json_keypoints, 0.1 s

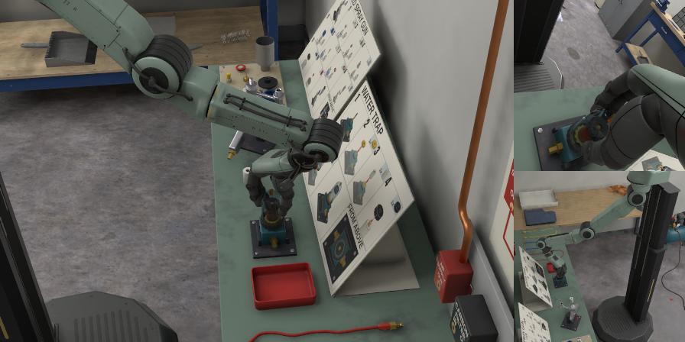R 537 -182 113, 0 1 -100, -56 83 1, 41, tips 20 25 148, 31 85 150, 8 85 149, -13 52 67. Camera 261 -1350 1226, 16 75 -65, 97 -23 -3
{"arm": {"points": [537.2, -182.5, 232.9, 554.4, -206.7, 112.8, 520.3, -156.7, 113.1], "thumb": [20.1, 25.5, 148.3], "index": [31.4, 85.0, 149.9], "middle": [8.5, 85.3, 149.4], "ring": [-13.5, 52.1, 67.4]}}

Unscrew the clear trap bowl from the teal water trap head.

{"arm": {"points": [537.2, -182.4, 233.6, 550.0, -201.2, 113.6, 524.1, -162.8, 113.7], "thumb": [20.0, 31.5, 147.3], "index": [30.3, 82.0, 148.9], "middle": [8.5, 82.3, 148.4], "ring": [-13.4, 52.2, 67.4]}}
